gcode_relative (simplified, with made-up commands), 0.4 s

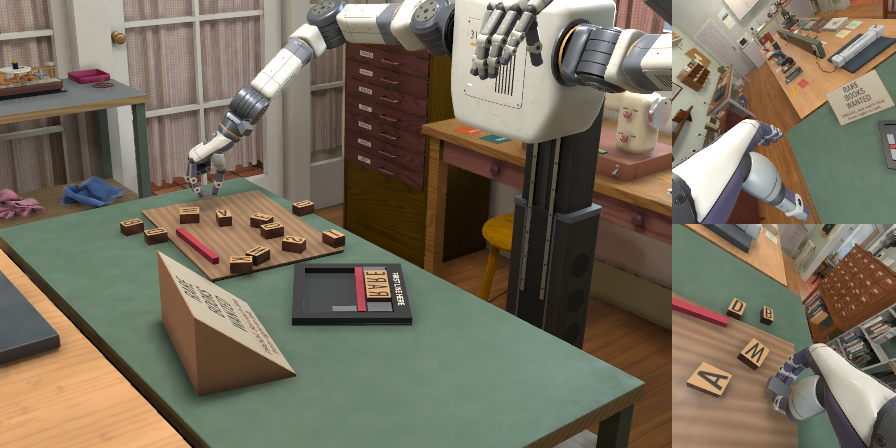R 488 -535 58, 0 -1 -100, 90 -44 0, 17, tips 15 31 124, 23 63 126, 6 62 126, -10 41 57, -21 40 52. L 478 346 500, 0 0 -100, -100 0 0, 96, tips 15 12 123, 21 -106 124, 4 -106 125, -13 -107 122, -28 -104 102. Base. Camera 1408 1172 744, -56 -74 -37, -80 60 1

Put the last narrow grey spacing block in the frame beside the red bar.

T1 G91 G1 X-5.6 Y90.3 Z2.5 A0.2 B-0.1 C15.8 S2.0
T1 M100 (ring) 0.4 1.7 -0.7
